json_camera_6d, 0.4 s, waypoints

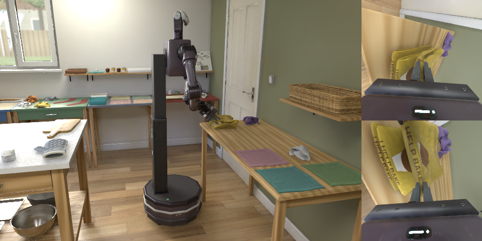R 311 -8 2211, 73 53 43, 65 -73 -20, 7. L 280 -46 2352, 78 59 22, 59 -80 5, 7. Base. Camera 676, 0 -96 -27
{"right": {"position": [0.311, -0.008, 2.211], "rotation": [-0.210, -0.429, 0.879, 0.650, -0.733, -0.202], "gripper": 0.007}, "left": {"position": [0.280, -0.046, 2.352], "rotation": [-0.208, -0.093, 0.974, 0.594, -0.803, 0.051], "gripper": 0.007}, "base": [0.000, 0.000, 0.000]}

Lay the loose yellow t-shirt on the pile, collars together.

{"right": {"position": [0.300, 0.013, 2.214], "rotation": [-0.208, -0.431, 0.878, 0.623, -0.751, -0.220], "gripper": 0.000}, "left": {"position": [0.268, -0.026, 2.357], "rotation": [-0.215, -0.098, 0.972, 0.566, -0.823, 0.042], "gripper": 0.000}, "base": [0.000, -0.001, 0.000]}
